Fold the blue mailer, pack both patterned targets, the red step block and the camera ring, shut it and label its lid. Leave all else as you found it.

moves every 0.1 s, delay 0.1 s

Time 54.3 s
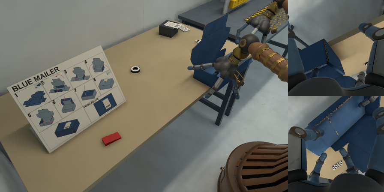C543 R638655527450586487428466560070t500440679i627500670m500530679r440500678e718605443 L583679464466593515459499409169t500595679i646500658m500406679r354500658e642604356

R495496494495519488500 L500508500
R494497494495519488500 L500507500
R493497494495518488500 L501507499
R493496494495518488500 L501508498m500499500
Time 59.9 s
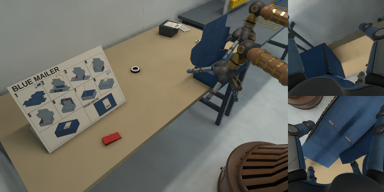C543 R631674526480597486433497574147t500412680i637500665m499578679r360500662e717605460 L582683465468592520459506409170t500595679i646500658m500405679r354500658e642604354

R499499498t500512499i495500504m501489499r508500506
R498499497t500511499i494500504m501489499r508500506
Rt500510499i493500504m501488499r508500505
R498499497t500509500i496500503m501488499r507500504
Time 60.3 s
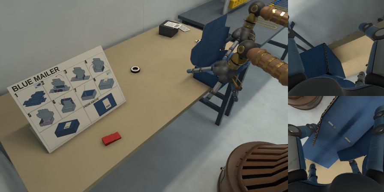C543 R630674525479597486433497574128t500422679i630500670m499570678r369500669e717605460 L582683465468592520459506409170t500595679i646500658m500405679r354500658e642604354

R498499497t500509500i495500503m501488499
R498499497t500510499m501488499r506500503
R496498496t500510499i501500499m501488499r506500503 Lm508496499
R495497495t500511499m501489499r506500503
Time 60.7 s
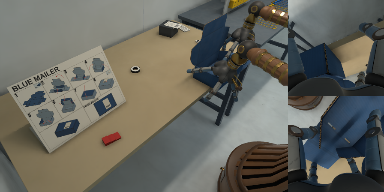C543 R629674525479597486433497574109t500431679i620500676m499560678r377500674e717605460 L582683465467592520459506409170t500595679i646500658m500405679r354500658e642604354

R494496494t500510499m502489499r505500502
R493495492t500509499m502490498r504500502 Lm509497500
R492495492t500509499m503490498r503500501
R491495491501499499500t500508499m502490498r502500501
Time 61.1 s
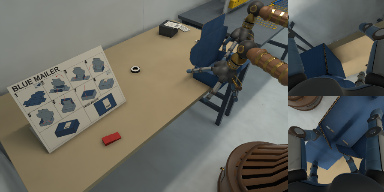C543 R627673522480597486433497574087t500442678i624500674m498549677r383500676e716605460 L582683465467592520459505409171t500595679i646500658m500404678r354500658e642604355

R488495488t500507499m501491498
R484496486502500498500t500506499m501492499 Lm509498501
R481498483503500497500t500505499m501493499 Lm509499501
R480501480503500497500t500504500m502494500
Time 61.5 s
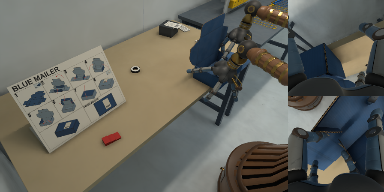C543 R622671518483598488432497573068t500451676i624500674m497539675r384500677e716604461 L582683465467592520459505409170t500595679i646500658m500405679r354500658e642604355

R484507484t500503501m503496500
R491510491501500499500t500503500m502496500
R497507497t500504500m501496500
Rt500504500m501496500 Lm510499501
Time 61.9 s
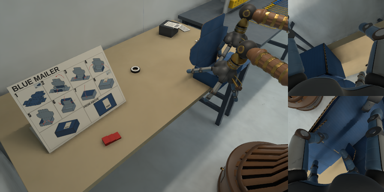C543 R616674513486599490432497573056t500456676i624500674m499532675r384500677e714604464 L582683465467592520459505409171t500595679i646500658m500404679r354500658e642604355

Rt500503500
Rt500503500m501497500
Rt500503500m500497500 Lm510500500
Rt500503500
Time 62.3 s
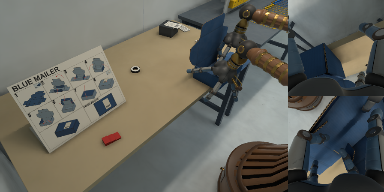C543 R616674513485598490432497573046t500461676i624500674m500527675r384500677e714604464 L582683465467592520459506409171t500595679i646500658m500404679r354500658e642604355

Rt500503500
hold
Rm501502500
Rt500500501m501503501
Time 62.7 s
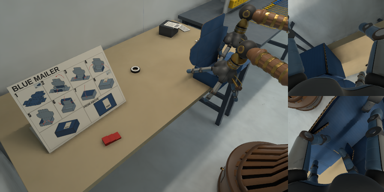C543 R616674513485598490432497573040t500465676i624500674m499525674r384500677e714604464 L582683465467592520459505409171t500595679i646500658m500405679r354500658e642604355

Rt500497501i507500496m501506502r497500499
Rt500496502i509500494m500507503r493500496
Ri510500493m500507503r489500494 Lm510501500
Rt500497501i509500494r488500493
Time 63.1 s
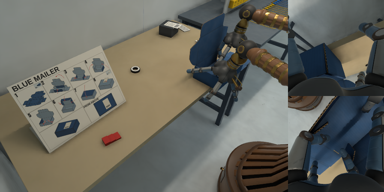C543 R616674513485598490432497573048t500463677i630500670m500530676r380500675e714604464 L582683465467592520459505409171t500595679i646500658m500404679r354500658e642604355

Ri505500496r489500494
Ri504500496m500503501r491500495 Lm510501501
Ri504500497m500502500r494500496e498501495 L502508498
Rt500501500m500500499r498500498
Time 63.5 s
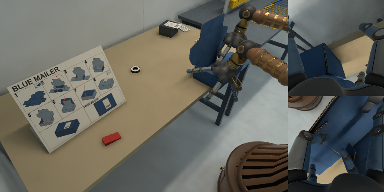C543 R616674513485598490432497573052t500461678i634500667m500533678r367500668e714604464 L582683465467592520459505409171t500595679i646500658m500405678r354500658e642604355

Ri504500497m500499499
R500500500t500503499i499500501m500496499r505500503
Ri495500504m500496499r508500505
Ri494500504r508500505 Lm510502502
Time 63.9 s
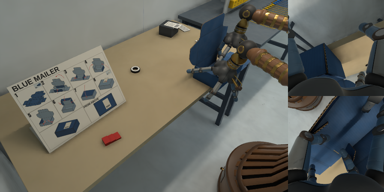C543 R616674513485598490432497573047t500464677i638500665m500530676r368500668e713604463 L582683465467592520459505409171t500595679i646500658m500404678r354500658e642604355

Rt500499500m500501500r508500505e498500495
Rt500498501i499500500m501504501r504500503
Rt500497501i498500501m501505502r499500500
Rt500497501m501505502r494500496
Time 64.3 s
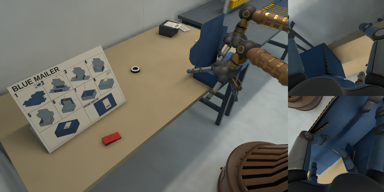C543 R616674513485598490432497573047t500464677i632500668m499530676r375500673e713604462 L582683465467592520459506409170t500595679i646500658m500405679r354500658e642604355

Ri500500499r493500495
R502498501501500501500i502500499m500502501r494500496
R506490506502500501500i506500496m500503501r493500495 Lm510502500
R513483511503499502500t500499501i511500492m500505501r489500492
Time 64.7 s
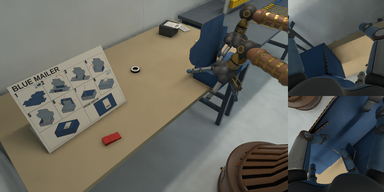C543 R616673513485598491432496573052t500462678i633500668m500533678r368500668e713604461 L582683465468592520459506409170t500595679i646500658m500405679r354500658e642604355

R524485519505500503500t500499501i512500491m500506501r488500491
R535492523507504505500t500499501m500506501r491500493
R542499519509510509500m500503500r495500496e534501462
R547504514510515513500m500501500
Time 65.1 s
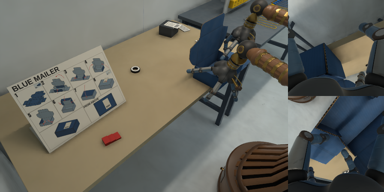C543 R627668522478598500435486575059t500461679i645500659m500539679r356500659e718605454 L582683465468592520459506409170t500595679i646500658m500405678r354500658e642604355

R551507510512520516500i501500499 Lm510503501
R549508506511521517500
R546509503511522518500
R548510503511524519500e540478443
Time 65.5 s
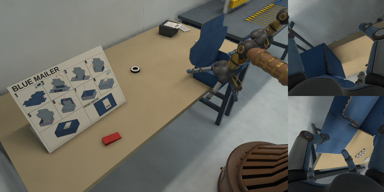C543 R647670526459588523465462585060t500460679i646500658m500540679r354500658e736603431 L582683465467592520459505409170t500595679i646500658m500405678r354500658e642604355

R546509503511522517500e541478456
R540508503510519515500e535480468
R527505502507513511500
R512502500 Lm510503502
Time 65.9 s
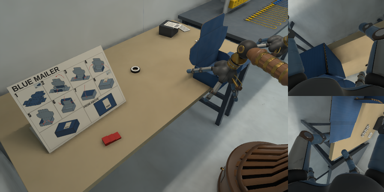C543 R664673528451574546499447585060t500460679i646500657m500540679r354500658e752594412 L582683465467592520459505409170t500595679i646500658m500405678r354500658e642604355

hold
hold
hold
hold
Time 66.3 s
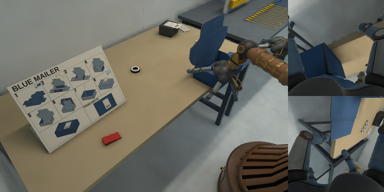C543 R667673529451571550505444583060t500460679i646500657m500540679r354500658e754592409 L582683465467592520459506409170t500595679i646500658m500405679r354500658e642604355

R504518503500504505500t500503500m500497500
R506535506500507510500t500509500m500492500
R501532511500506509500t500511500m500488500
R494519515500504506500t500506498i498500502m500491497r502500502
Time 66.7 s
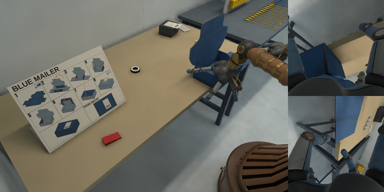C543 R668683530448566553515445582049t500466679i646500657m500535679r354500658e755593412 L582683465467592520459506409170t500595679i646500658m500405679r354500658e642604355

R488506517499503504500t500501500i500499500m500499500r500500499 Lm510503500
R488497514496504503500t500501500i500500499m499500500 Lm510503500
R493487509493508504500t500509496i498500502m500488495r502500501
R498481503490509506500t500501501i501500499m500500501r497500497e490500492
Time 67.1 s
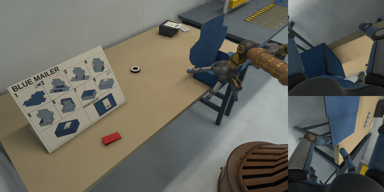C543 R663684537447565554524450583039t500471678i645500658m500530678r358500661e751596418 L582683465467592520459506409170t500595679i646500658m500405679r354500658e642604355

R496474499491503504500t500501499i500501500m500498499r495500496e501499498
R490470496493495500500t500508497i497500503m500490496r497500498
R488473495498489496500t500515492i494500505m500480489r503500502
R487479496503485495500t500511495i492500506m500485493r508500506
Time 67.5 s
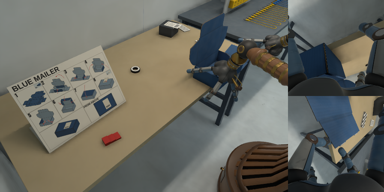C543 R661673536445569547526461588022t500478676i642500661m500520674r358500661e749596416 L582683465467592520459505409170t500595679i646500658m500405678r354500658e642604355

R488487495506484495500t500490505i505500495m500512507r495500496
R490491495508484494500t500484508i508500493
R491494494508484494500t500484508
R491494494508485494500t500491503 Lm510503502
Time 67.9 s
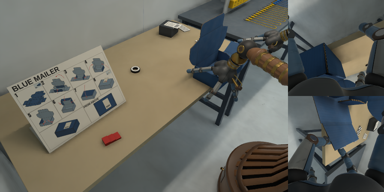C543 R656667534441570540501451587033t500472679i644500659m500524678r356500659e754596420 L582683465467592520459505409170t500595679i646500658m500405678r354500658e642604355

R491494494509485494500r498500498
R491494494509485495500t500499500
R491495493509485495500t500503499 Lm510503501
R491496492510485494500t500505498m502500500r497500497
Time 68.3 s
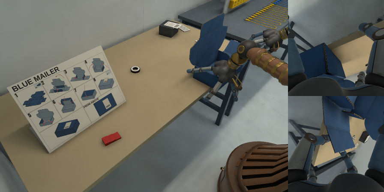C543 R652665531439570536477440577042t500466681i646500658m498528679r356500660e758596425 L582683465467592520459506409170t500595679i646500658m500405679r354500658e642604355

R491497491510485494500t500505498
R490497491510486495500
R491497491510486495500m503499499
R491497490510486495500
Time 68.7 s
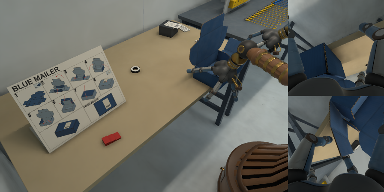C543 R648664527437570533456433559037t500472679i646500658m499529679r356500660e761596428 L582683465467592520459506409170t500595679i646500658m500405679r354500658e642604355

R491498490510486494500
R490498490511486494500m503498499
R491497489512487494500
R491497488512487494500m502499500
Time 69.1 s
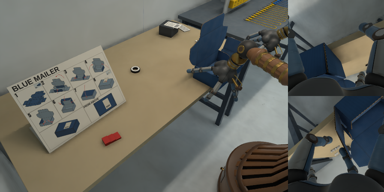C543 R644662523436571531439429536036t500472679i646500658m501528678r356500660e764596432 L582683465467592520459506409170t500595679i646500658m500405679r354500658e642604355

R491497488512488494500
R491497489513489493500
R489497488513490492500m501500500
R487496487513491491500
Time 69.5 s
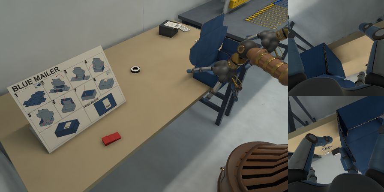C543 R640661518438571534428432510036t500472679i646500658m501527678r356500660e766595433 L582683465467592520459506409170t500595679i646500658m500405679r354500658e642604355

R484497486513493490500
R481498485513494489500m500500501
R481500488512495487500
R483503492510495485500m501502501
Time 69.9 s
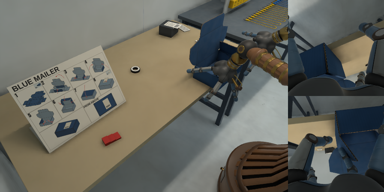C543 R633660512446573542418444489033t500472679i646500658m499524678r356500660e763597433 L582683465467592520459506409170t500595679i646500658m500405679r354500658e642604355

R487507494507493485500m503506502
R490510496505490486500
R493512498503488487500m505509504
R495515499501488487500m506510504 Lm510503500
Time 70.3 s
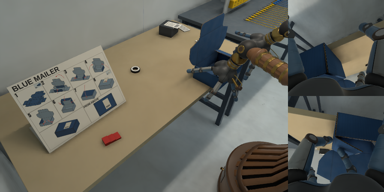C543 R629663511456578544410465473031t500472679i646500658m497522676r356500660e755600437 L582683465467592520459506409170t500595679i646500658m500405679r354500658e642604355

R496521500497489486500m506510504
R499528501493491485500m506507503
R501531503491494486500
R502531503492496488500m503500500
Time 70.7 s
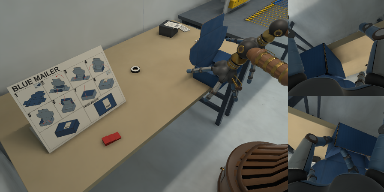C543 R628673510467588533410481460043t500472679i646500658m502534681r356500660e747602443 L582683465467592520460505409171t500595679i646500658m500405678r354500658e642604355

R502519502495497493500m501497499 Lm510504502
R501506500m500495498
Rm499494498 Lm510504502
R501500500m499493498
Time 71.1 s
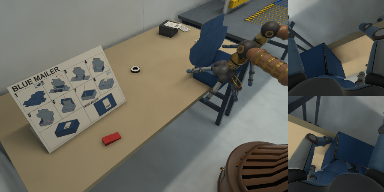C543 R628680510474593527410486458042t500472679i646500658m503534681r356500660e740604446 L582683465467592520459506409170t500595679i646500658m500405678r354500658e642604355

Rt500503500m498495498r498500498
R502500501501499499500t500505500
R503500501501497499500t500505500m498496498 Lm510505502
R503501501501496499500t500505500r497500497
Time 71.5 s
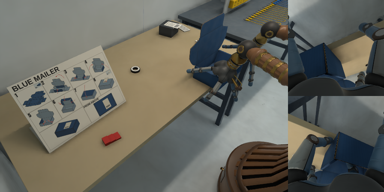C543 R629680511474593527411488457038t500476679i646500658m501533681r357500661e740604446 L582683465467592520459506409170t500595679i646500658m500405679r354500658e642604355

R503501501501496499500t500505500
R503501501501496499500t500505500
R503500501501496499500t500505500
R502500501500497501500t500505500
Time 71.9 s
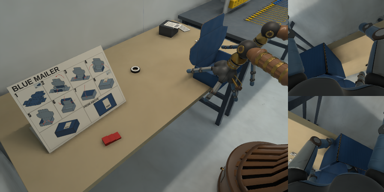C543 R629681511474593527413490451031t500482679i646500658m499533680r358500661e740604446 L582683465467592520459506409170t500595679i646500658m500405679r354500658e642604355

R502500501498498502500t500505500 Lm509505501
R502500501497499503500t500504498i499500500m501490496
R502500501496500504500t500513491i494500505m501475488r499500499
R501499501496500505500t500521485i492500506m500463478r503500503
